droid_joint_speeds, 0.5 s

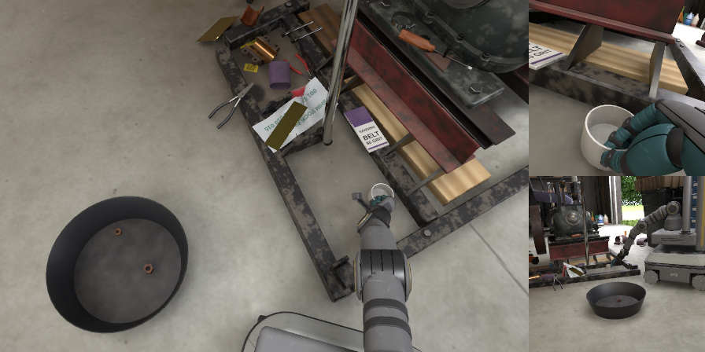R joints -5 109 -15 41 -138 16 -145, 637 -37 32, 43 31 -85, 59 -81 0, 1, tips 14 40 103, 18 48 106, 4 59 104. Torso joints 24. Camera 90 177 1084, 46 10 -88, 26 -97 2

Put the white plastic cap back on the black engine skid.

[0.00, 0.00, 0.00, 0.00, 0.00, 0.00, 0.00, 0.87, -0.005, -0.025, 0.004, 0.001, 0.027, 0.004, 0.001, 0.010, -0.001, 0.000]
